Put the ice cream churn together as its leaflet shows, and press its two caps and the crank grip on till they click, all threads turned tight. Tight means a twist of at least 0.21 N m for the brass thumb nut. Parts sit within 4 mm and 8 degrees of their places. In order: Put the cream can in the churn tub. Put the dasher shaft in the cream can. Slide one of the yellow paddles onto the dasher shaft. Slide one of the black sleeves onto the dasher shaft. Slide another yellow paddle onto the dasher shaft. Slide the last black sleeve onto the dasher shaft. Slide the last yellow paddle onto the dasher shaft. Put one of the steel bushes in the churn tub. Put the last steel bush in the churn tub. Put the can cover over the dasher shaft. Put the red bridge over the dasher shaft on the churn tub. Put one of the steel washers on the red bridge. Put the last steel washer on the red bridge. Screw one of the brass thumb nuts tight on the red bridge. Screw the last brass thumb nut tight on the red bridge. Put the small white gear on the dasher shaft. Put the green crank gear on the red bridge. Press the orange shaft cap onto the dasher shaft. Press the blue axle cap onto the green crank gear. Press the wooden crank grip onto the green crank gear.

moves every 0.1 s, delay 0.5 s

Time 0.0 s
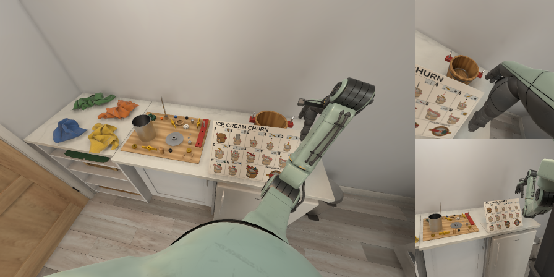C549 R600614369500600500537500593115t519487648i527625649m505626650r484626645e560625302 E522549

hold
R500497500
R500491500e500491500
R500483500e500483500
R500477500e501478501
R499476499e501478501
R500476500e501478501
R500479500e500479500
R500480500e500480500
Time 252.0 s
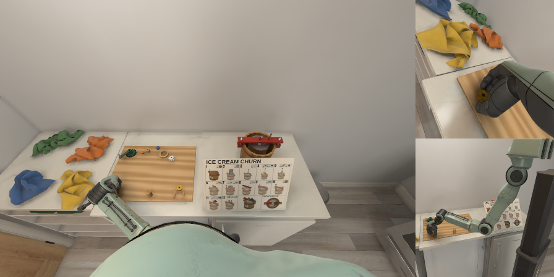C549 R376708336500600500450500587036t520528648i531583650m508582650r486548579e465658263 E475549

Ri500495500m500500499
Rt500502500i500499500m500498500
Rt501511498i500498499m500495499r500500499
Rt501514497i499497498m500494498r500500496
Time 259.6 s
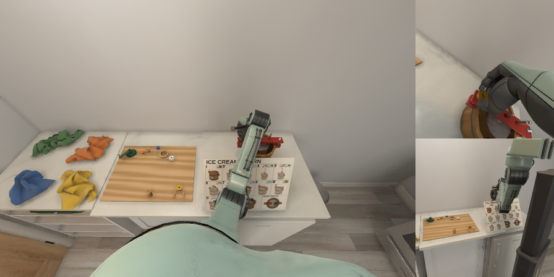C549 R549663400502600500501500600022t519533648i531573650m509575650r486552568e521644299 E475549

R500501504t499500500
R501501505500500502500i500502500m500501500
R499501506t500501499i500502500m500502500
R493502509t500499499i500505500m500506500r500500501
R487502512t501497499i500510500m500509500r500498505
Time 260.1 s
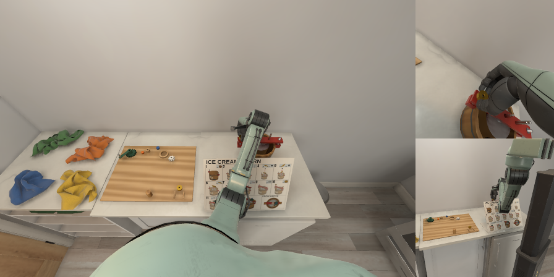C549 R549663400502600500500500600024t519531649i531574650m509575650r486552568e521643299 E475549

R487501516t503501499m500508500r500497508
R492501520t503505499r500497508
R501500520t502508499r500499506
R511500517t499510499
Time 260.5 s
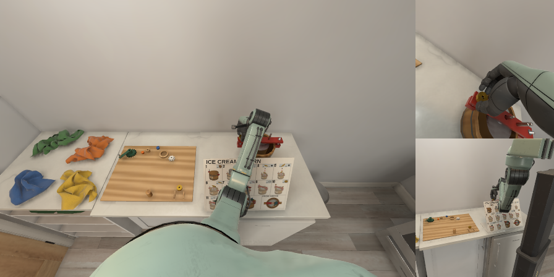C548 R548663402500600500501500600032t518525649i531576650m509577650r486552568e521642301 E475549

R518499510t497509499r500500502
R522500502t493506500
R521500493t492500500r500500501
R517501485t492496501
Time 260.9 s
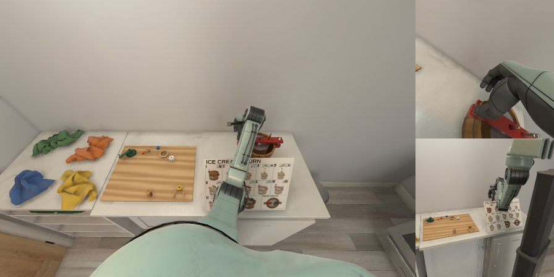C549 R544663408500600499501501600048t522519649i531585650m509586650r486548577e521639305 E475549

R506502480t494492501
R497502480t497490502
R488501484t500490501
R483500490t503491501
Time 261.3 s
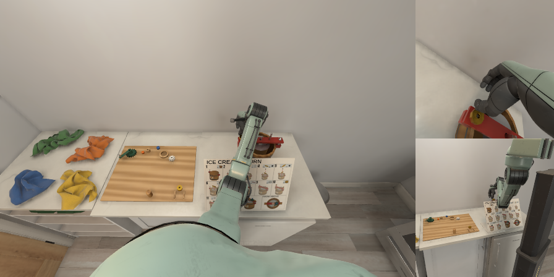C549 R551663412500600500501500600033t523533647i531585650m509586650r486548579e524636307 E475549

R480501498t505494501
R481500507t507498501
R486500514t506502500
R494500518t504505500
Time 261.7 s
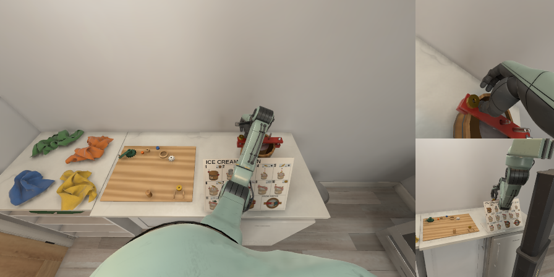C549 R552663404500600500501500600039t514528648i531585650m509586650r486549580e523641302 E475549

R503500519t502508500
R510500517t500509499
R517500510t497510499
R522500502t493507499
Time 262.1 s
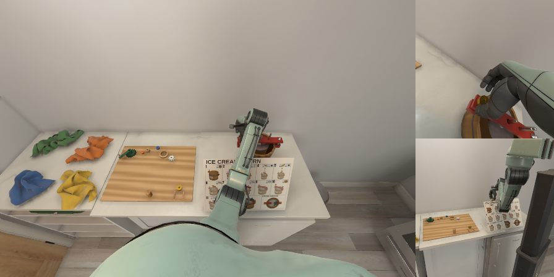C549 R545664405500600500500500600050t518517649i531585650m509586650r486549580e520641303 E475549

R521500493t491502499
R518501484t490497500
R509502479t493493501
R498501479t496489502
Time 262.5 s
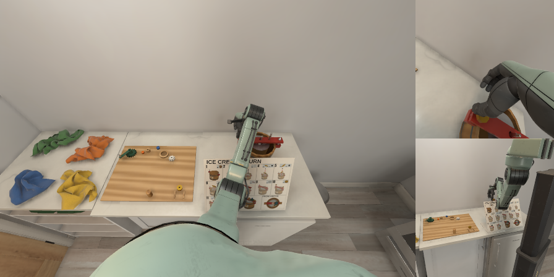C549 R546664412500600500501500600043t527524649i531585650m509586650r486549580e522636307 E475549

R488501483t500489502
R482501490t503492501
R481501499t504496500
R482500507t505499500
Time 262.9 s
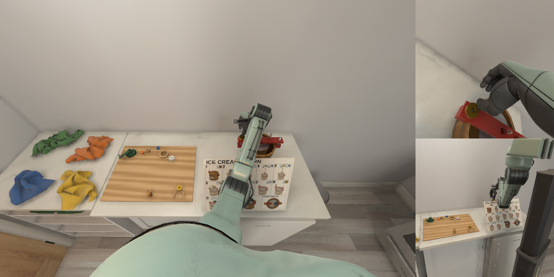C549 R553663408500600500501500600032t517535647i531585650m509586650r486549580e524638304 E475549

R487500514t505502500
R493500518t505506500
R502500519t503509500
R511500517t500511499
